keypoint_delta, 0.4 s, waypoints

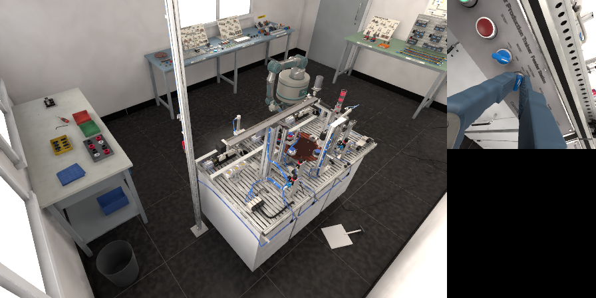R 648 1519 2147, 58 28 -77, -44 -68 -58, 12. Base. Camera 2240, 0 68 73, 100 0 0

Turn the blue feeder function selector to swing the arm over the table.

R503500494495495496506511509 B500500500
